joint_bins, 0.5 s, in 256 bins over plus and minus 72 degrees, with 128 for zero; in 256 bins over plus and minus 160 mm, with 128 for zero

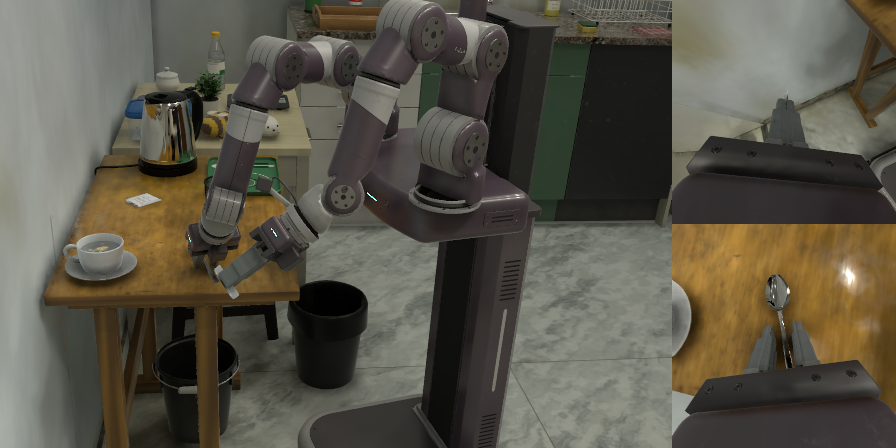R joints -32 63 7 88 -45 51 -26, 443 -92 768, 6 -61 -79, -99 -11 1, 26. L joints 22 -12 73 99 137 36 -25, 466 260 913, 78 -11 -61, -52 -67 -54, 0. Torso joints 666. Base. Camera 696 1346 1512, -32 -85 -41, -94 33 4

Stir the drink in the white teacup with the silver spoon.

128 128 128 128 128 128 128 1 128 128 128 128 128 128 128 0 128 128 128 128
